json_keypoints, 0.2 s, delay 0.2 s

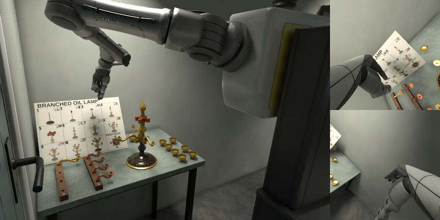R 591 -204 485, 0 -6 -100, 96 28 -2, 104, tips 9 -10 133, 25 112 135, 7 113 135, -11 113 131. L 594 460 314, -33 22 -92, -94 -16 30, 7, tips 16 -34 134, 17 -68 136, 7 -47 80, -11 -44 71. Base. Camera -397 582 543, 87 -41 -28, -41 -91 5
{"right": {"points": [590.9, -195.9, 604.4, 531.2, -220.9, 485.9, 650.0, -186.5, 483.4], "thumb": [8.8, -10.0, 133.1], "index": [24.9, 112.3, 134.9], "middle": [6.5, 112.7, 135.3], "ring": [-11.4, 113.1, 131.3]}, "left": {"points": [634.4, 433.2, 423.5, 581.5, 457.8, 317.8, 607.3, 462.2, 309.5], "thumb": [15.8, -33.8, 134.1], "index": [16.9, -67.6, 135.6], "middle": [6.8, -47.3, 79.8], "ring": [-10.7, -43.7, 70.9]}, "base": [0.0, 0.0, 0.000]}

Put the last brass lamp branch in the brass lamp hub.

{"right": {"points": [584.1, -196.3, 607.9, 525.0, -221.3, 489.1, 643.9, -187.0, 487.1], "thumb": [8.8, -9.9, 133.1], "index": [24.9, 112.2, 134.9], "ring": [-11.4, 113.0, 131.4]}, "left": {"points": [629.0, 433.2, 427.6, 576.6, 457.8, 321.5, 602.4, 462.1, 313.3], "thumb": [15.6, -33.8, 134.1], "index": [16.7, -66.7, 135.5], "middle": [6.8, -47.4, 79.4], "ring": [-10.7, -43.7, 71.0]}, "base": [33.0, 17.5, 0.058]}
